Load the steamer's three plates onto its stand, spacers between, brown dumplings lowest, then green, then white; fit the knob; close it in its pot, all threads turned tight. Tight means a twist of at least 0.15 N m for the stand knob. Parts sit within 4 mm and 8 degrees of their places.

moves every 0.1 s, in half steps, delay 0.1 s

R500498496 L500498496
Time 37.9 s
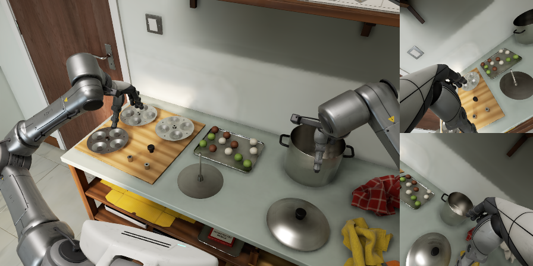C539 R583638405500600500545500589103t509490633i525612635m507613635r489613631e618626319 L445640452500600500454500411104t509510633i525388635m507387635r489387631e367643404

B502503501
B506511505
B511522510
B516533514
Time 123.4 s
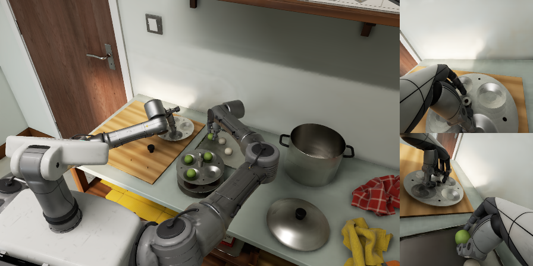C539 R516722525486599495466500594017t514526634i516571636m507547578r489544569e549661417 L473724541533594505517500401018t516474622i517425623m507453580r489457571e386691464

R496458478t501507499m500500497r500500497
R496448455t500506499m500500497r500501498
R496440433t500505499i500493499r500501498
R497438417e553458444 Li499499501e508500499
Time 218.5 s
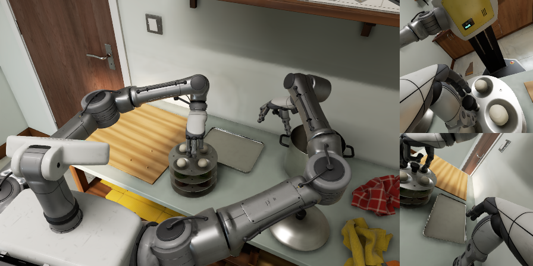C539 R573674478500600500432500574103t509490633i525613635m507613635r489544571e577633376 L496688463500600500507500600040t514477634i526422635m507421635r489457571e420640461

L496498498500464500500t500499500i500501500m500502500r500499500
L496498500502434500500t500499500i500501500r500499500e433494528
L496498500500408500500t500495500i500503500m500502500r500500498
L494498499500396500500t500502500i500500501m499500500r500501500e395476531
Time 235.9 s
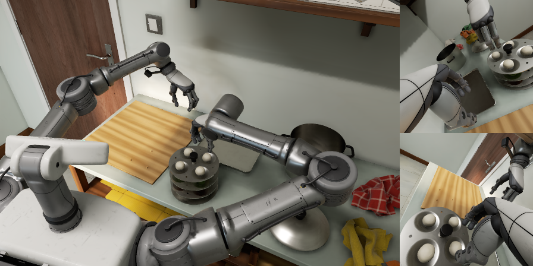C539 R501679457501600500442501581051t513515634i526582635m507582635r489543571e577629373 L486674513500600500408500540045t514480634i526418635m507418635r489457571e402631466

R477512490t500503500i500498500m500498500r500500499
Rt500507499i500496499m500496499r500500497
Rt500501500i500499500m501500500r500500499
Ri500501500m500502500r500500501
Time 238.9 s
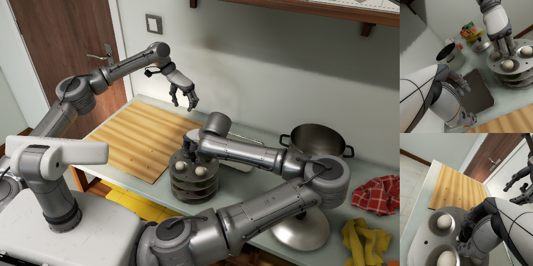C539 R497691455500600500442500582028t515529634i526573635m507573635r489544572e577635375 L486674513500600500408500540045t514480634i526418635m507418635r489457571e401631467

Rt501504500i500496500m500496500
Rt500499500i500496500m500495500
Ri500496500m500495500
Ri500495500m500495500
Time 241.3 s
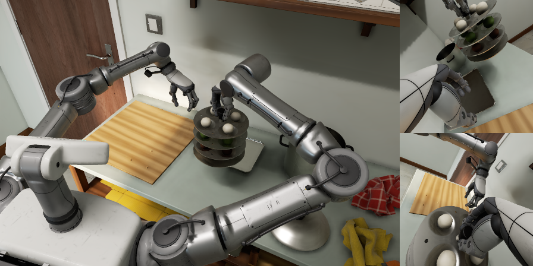C539 R527644460500600500451500587015t516533633i525566635m506564635r489547560e576617362 L486674513500600500408500540045t514480634i526418635m507418635r489457571e401631467

R605488517500522498500t501519494e505506486
R605490517500522498500t501519494e503504490
R603490517502522498500t501519494e502506498
R605492517500522498500t501519494e502508504
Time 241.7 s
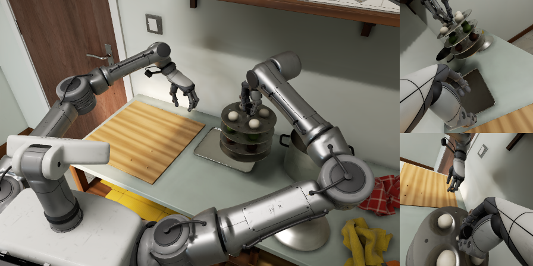C539 R550644465499600500465500594015t516533633i525566635m506564635r489547560e577619359 L486674513500600500408500540045t514480634i526418635m507418635r489457571e401631467

R607490517500522498500t501519494e499504512
R605490517500522498500t501519494
R605490517500522498500t501519494
R605490519502522496500t501519494
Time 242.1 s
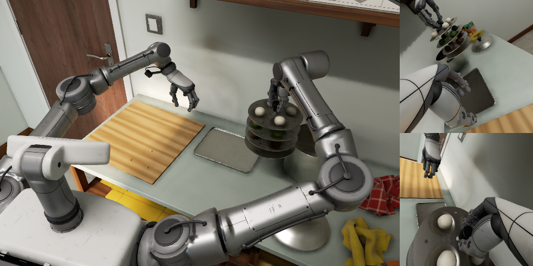C539 R574644469499600499480500598015t516533634i525566635m506564635r489547560e577620361 L486674513500600500408500540045t514480634i526418635m507418635r489457571e401631467

R605490519502522496500t501519494
R603488517500522498500t501519494
R603488519500522498500t501519494e485502557
R603488519500522496500t501519494e480500565
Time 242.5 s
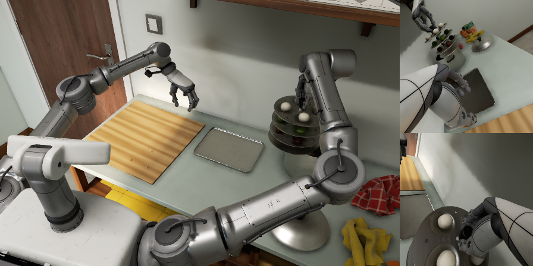C539 R597644474499600499496500600015t516533634i525566635m506564635r489547560e576621369 L486674513500600500408500540045t514480634i526418635m507418635r489457571e400631467

R595488516502520496500t501519494e476500570
R581490513502518496500t501519494e471502574
R551500509500512496500t501519494e477506558
R522508504500506496500t501519494e487508533
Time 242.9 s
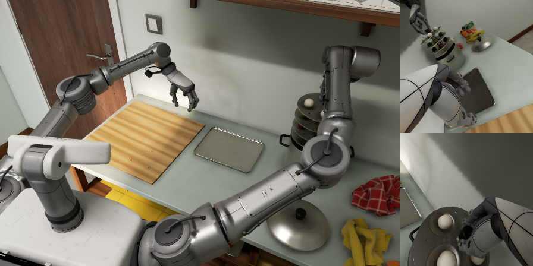C539 R616645477499600500508500600015t516533634i525566636m506564635r489547560e572622380 L486674513500600500408500540045t514480634i526418635m507418635r489457571e400631467

R504504500t501519494e492506519
R494494497500502498500t501519494e492504517
Rt501519494e490502517
R492488497t501519494
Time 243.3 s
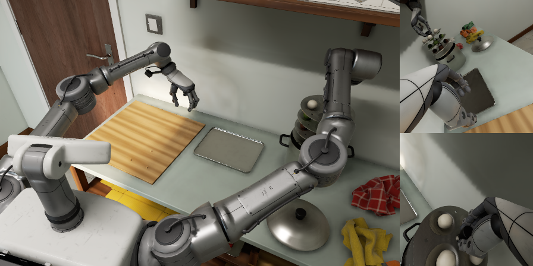C539 R617647477500600500510500600015t516533634i525566635m506564635r489547560e572622380 L486674513500600500408500540045t514480634i526418635m507418635r489457571e400631467

Rt500519494
Rt500519494
Rt500519494
Rt500519494
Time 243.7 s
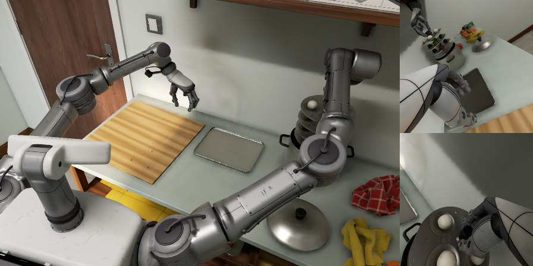C539 R617647478500600500510500600015t516533634i525566635m506564635r489547560e572622380 L486674513500600500408500540045t514480634i526418635m507418635r489457571e400631467

R491486493t500519494
R489486493t500519494
R489486493t500519494
Rt500519494
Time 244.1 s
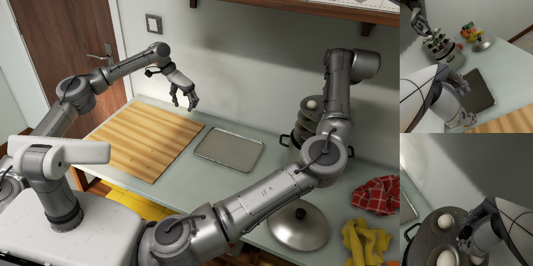C539 R616647477500600500510500600015t516533634i525566636m506564635r489547560e572622380 L486674513500600500408500540045t514480634i526418635m507418635r489457571e400631467

Rt500519494
Rt500519494
Rt500519494
Rt500519494
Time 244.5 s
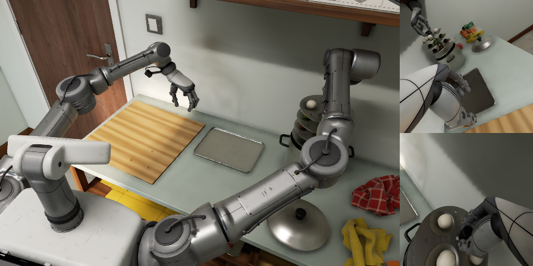C539 R616647477500600500510500600015t516533634i525566635m506564635r489547560e573622379 L486674513500600500408500540045t514480634i526418635m507418635r489457571e400631467

Rt500519494
Rt500519494
R494496495t500519494
R497512494t500519494
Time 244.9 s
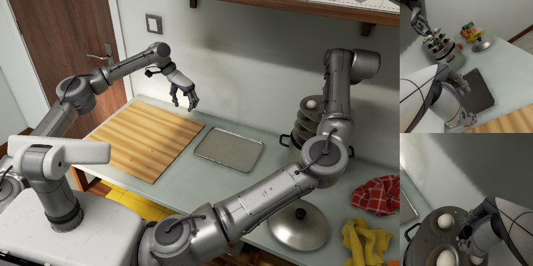C539 R616647477500600500510500600015t516533634i525566635m506564635r489547560e573623379 L486674513500600500408500540045t514480634i526418635m507418635r489457571e400631467

R499528494t500519494
R497538494t500519494i498489496
R494550495500498500500t500519494e507522495
R494562495t500519494e508526495
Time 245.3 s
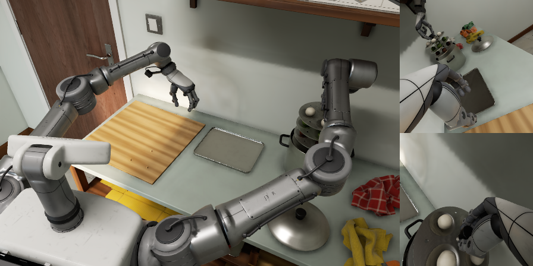C539 R617658477500600500509500600015t516533634i525566635m506564635r489547560e575627375 L486674513500600500408500540045t514480634i526418635m507418635r489457571e400631467

R494568497t500519494e508532495
R492570497t500519493e508534495
R494570495502498500500t500519493e508532499
R496568496t499519493e506532503
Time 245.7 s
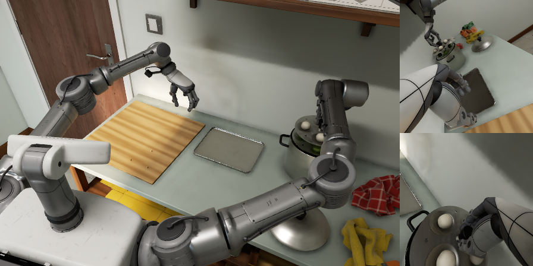C539 R616675477500600500508500600015t516533634i525565635m506564635r489547560e578633371 L486674513500600500408500540045t514480634i526418635m507418635r489457571e400631467

R496556496t499519494e503528506
R494540497t499519494e501522510
R494522497t499519494e499516512
R492510497t499519494e499512514
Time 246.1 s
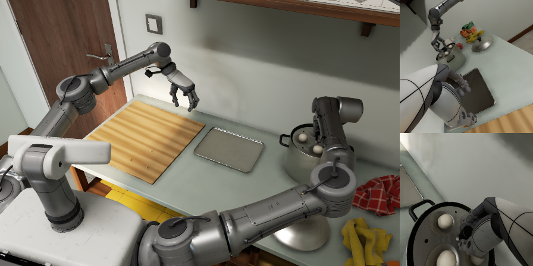C539 R617688477500600500508500600015t516533634i525565635m506564635r489547560e579638370 L486674513500600500408500540045t514480634i526418635m507418635r489457571e400631467

R494500497t499519494e497508514
Rt499519494e497506514
Rt499519494
Rt499519494
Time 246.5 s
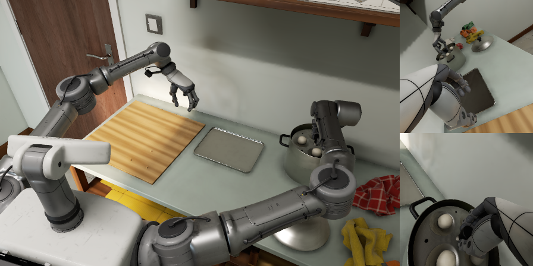C539 R616689477500600500508500600015t516533634i525565635m506564635r489547560e580638370 L486674513500600500408500540045t514480634i526418635m507418635r489457571e400631467

Rt499519494
Rt499519494
Rt499519494
R498486498t499519494
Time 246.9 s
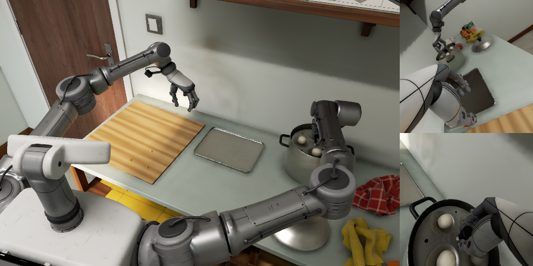C539 R616689477500600500508500600015t516533634i525565635m506564635r489547560e580638370 L486674513500600500408500540045t514480634i526418635m507418635r489457571e400631467

Rt499519494
Rt499519494
Rt499519494
R494486495t499519494
